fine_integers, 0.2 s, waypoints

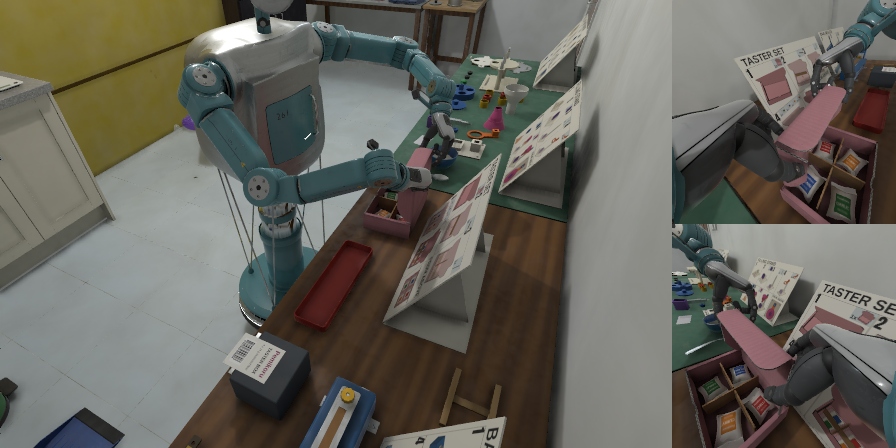R 544 1 164, -35 43 -83, 74 68 4, 28, tips 15 17 125, 15 77 125, 6 44 74. L 513 168 163, -18 -53 -83, -93 37 -4, 29, tips 15 -16 125, 15 -77 125, 6 -43 74. Base. Camera 910 -791 772, -47 60 -65, 80 60 -2
54358,68,16408,-10276,-23760,-3661,2833,1488,1685,12466,1515,7656,12531,623,4380,7412,51297,16752,16350,14546,-21827,4927,2933,1540,-1587,12480,1524,-7704,12515,632,-4336,7403,0,0,0

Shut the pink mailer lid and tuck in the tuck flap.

53996,571,16339,-8741,-24921,-3035,2862,1505,1634,12458,1516,7686,12531,615,4341,7443,51176,16149,16274,13302,-23205,4167,2404,1536,-2052,12377,1520,-7715,12511,632,-4336,7503,-11,-15,-2
